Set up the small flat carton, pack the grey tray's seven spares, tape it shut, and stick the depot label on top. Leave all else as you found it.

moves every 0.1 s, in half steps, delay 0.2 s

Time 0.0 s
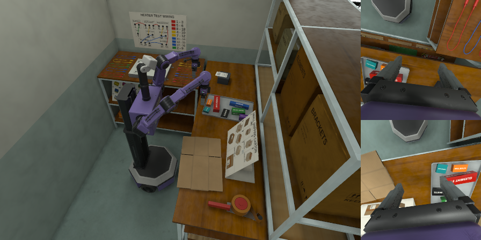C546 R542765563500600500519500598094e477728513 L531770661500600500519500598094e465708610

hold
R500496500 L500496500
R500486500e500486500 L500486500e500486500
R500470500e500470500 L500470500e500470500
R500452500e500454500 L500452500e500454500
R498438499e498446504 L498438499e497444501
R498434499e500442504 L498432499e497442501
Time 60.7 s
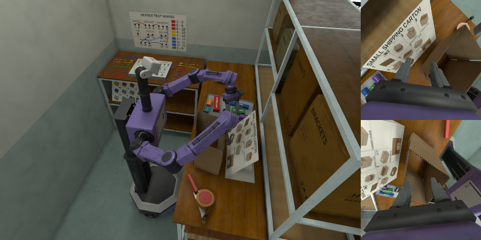C546 R549729443490594533406502466050e486713391 L579722485517591462406503466050e526712567

L498376499
L499406497
L501444498
hold
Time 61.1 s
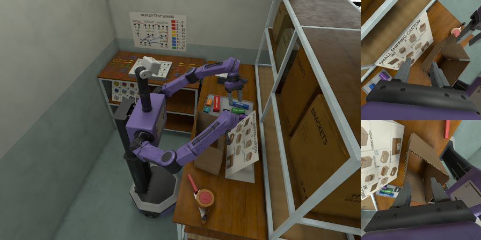C546 R549729443490594533406502466050e486713391 L579702485517591462406503466050e520701554

hold
L501498503
hold
hold
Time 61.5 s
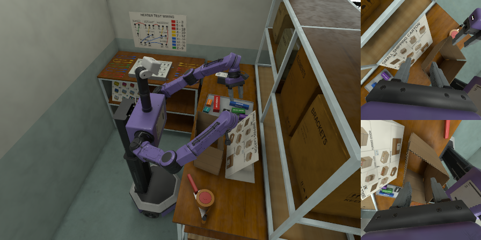C546 R549729443490594533406502466050e486713391 L579697485517591462406503466050e517698546

hold
B500500497
B500500491
B500500483
B500500476
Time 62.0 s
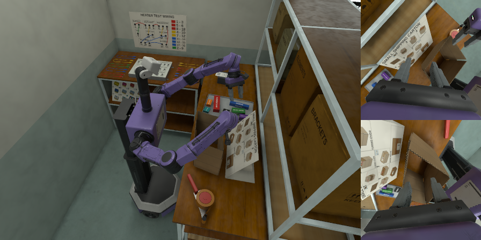C546 R548729443490594533406502466050e486713391 L579697485517591462406504466050e517698546

R498500495 L498500495 B500500470
B500500463
B500500457
B500500451
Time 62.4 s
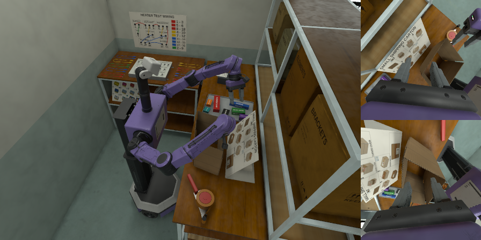C546 R545729436492594533404502472050e479713388 L578697476515591461404503472050e519698541

B499500446
L499500497 B499500440
B500500434
B500500429
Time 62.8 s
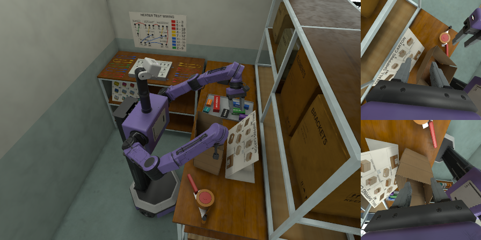C546 R535729422496594534401502485050e464713383 L574697457510591459401503485050e524698529

R499500497 B500500425
B500500422
L497498501 B500500418
R497500501 L497498501500502500500 B499500415
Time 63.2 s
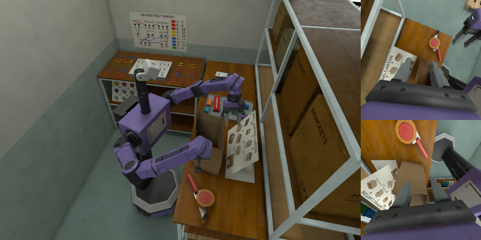C546 R518729403503594534400502504050e440713379 L562697430501591458400503504050e527698510

B499500413
B500500411
B500500409
B500500408
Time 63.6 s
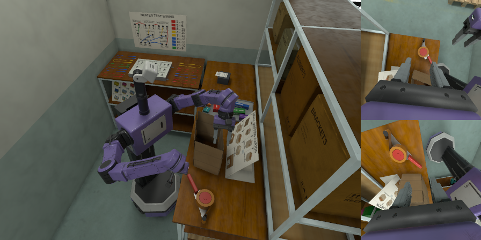C546 R493729386511594532404502528050e412713380 L542697402491591459404503528050e526698488

B500500408
B500500408
B499500408
B499500409
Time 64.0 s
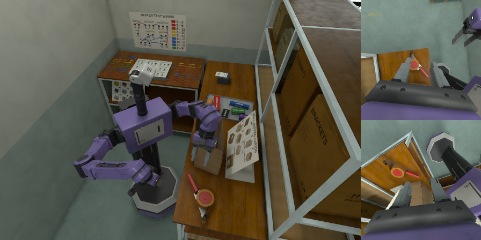C546 R462729374519594529414502551050e382713389 L514697377481591463414503551050e520698464

B500500411
B500500414
B500500417
B500500420
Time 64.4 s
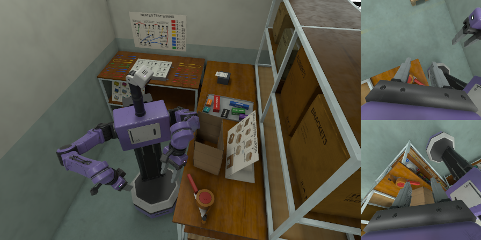C546 R429729371525594523430502571050e355713406 L480697361472591468430503571050e508698443

B500500424
B499500428
B499500433
B500500437
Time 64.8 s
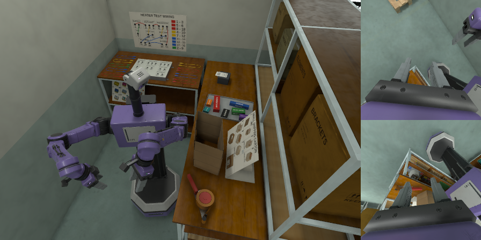C546 R400729375530594517447502585050e336713426 L447697354466591476448503585050e493698428

B500500443
R503500499 L503500499 B500500449
B500500455
L504500500500498500500 B500500461
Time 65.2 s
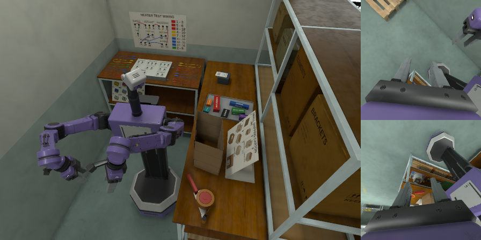C546 R378729383532594511464502593050e324713444 L421697354462591482464503593050e479698418

B500500467
R503498499 B500500475
B500500481
B500500488
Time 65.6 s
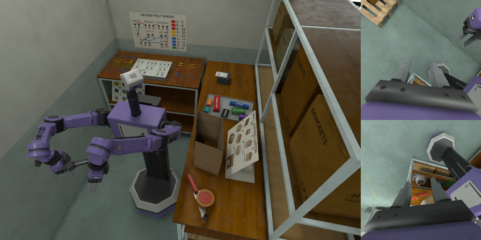C546 R365729390533594507474502597050e318713457 L404697356460591486474503597050e470698413

R504500500 L504498500
R503500499 B496500505
B490500515
B482500527
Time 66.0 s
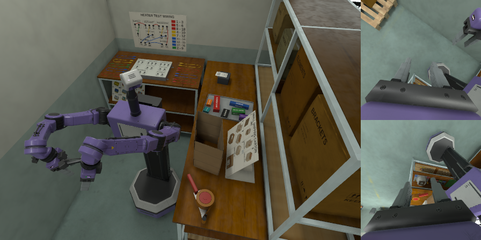C546 R361729393534594506478502598050e317713461 L399697357460591488478503597050e466698412

R507496505 L508496506 B474499538
B467499549
B460498558
R505498504 L505498504 B455497565
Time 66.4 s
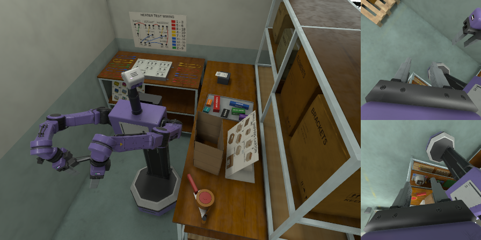C546 R369729394533594508472502596050e322713460 L409697361461591486472503596050e474698420

B450497573
R503498503 L503498503 B446496577
B443496582
B441495585
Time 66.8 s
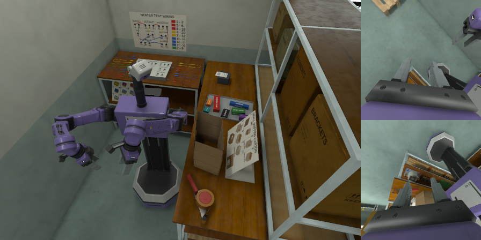C546 R394729402531594514456502590050e335713458 L439697376464591479455503589050e492698446

B440495586
B440495586
B441495583
B443496580
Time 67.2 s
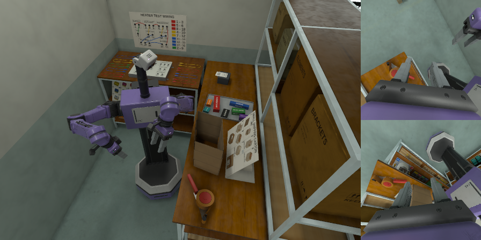C546 R423729419527594521436502577050e352713460 L473697405470591471435503576050e508698485

B446496575
B450496570
B455497564
R499502497 L499502497 B462498554
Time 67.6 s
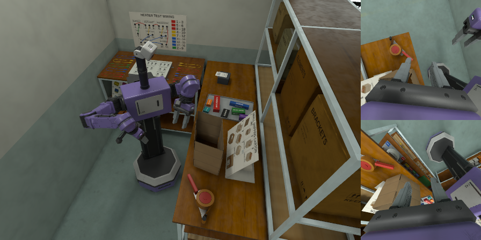C546 R446729442522594526420502560050e368713465 L498696440477591465420503560050e514698525

B468498544
L497502492 B475498535
R498502495 L497502492 B482499524
R498502495 B491499512
